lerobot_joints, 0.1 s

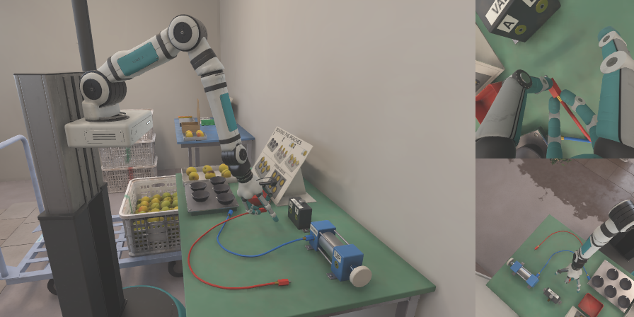R joints 13 56 109 114 16 46, 610 -65 887, 41 16 -90, -90 -12 -43, 19, tips 0 -18 144, 90 -29 145, 10 13 143, -11 14 144, -89 -29 145. Torso joints 861. Base. Camera 473 -1021 1401, 5 95 -31, 100 -5 0
{"j1.pos": 13.3, "j2.pos": 55.9, "j3.pos": 108.9, "j4.pos": 114.4, "j5.pos": 15.7, "j6.pos": 45.5, "grip.pos": 12, "thumb_x.pos": 0.0, "thumb_y.pos": -18.4, "thumb_z.pos": 144.3, "index_x.pos": 90.2, "index_y.pos": -29.0, "index_z.pos": 144.8, "middle_x.pos": 10.1, "middle_y.pos": 13.1, "middle_z.pos": 143.3, "ring_x.pos": -10.9, "ring_y.pos": 13.7, "ring_z.pos": 144.1, "little_x.pos": -89.2, "little_y.pos": -29.0, "little_z.pos": 144.7, "t1.pos": 861.3, "forward.pos": 0.0, "left.pos": 0.0, "turn_left.pos": 0.0}

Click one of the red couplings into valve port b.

{"j1.pos": 14.2, "j2.pos": 55.6, "j3.pos": 106.8, "j4.pos": 117.3, "j5.pos": 15.9, "j6.pos": 41.3, "grip.pos": 3, "thumb_x.pos": 0.0, "thumb_y.pos": -4.2, "thumb_z.pos": 135.7, "index_x.pos": 89.2, "index_y.pos": -28.4, "index_z.pos": 145.4, "middle_x.pos": 3.3, "middle_y.pos": 5.2, "middle_z.pos": 137.8, "ring_x.pos": -3.6, "ring_y.pos": 5.0, "ring_z.pos": 138.4, "little_x.pos": -89.7, "little_y.pos": -29.1, "little_z.pos": 144.6, "t1.pos": 861.2, "forward.pos": 0.0, "left.pos": 0.0, "turn_left.pos": 0.0}
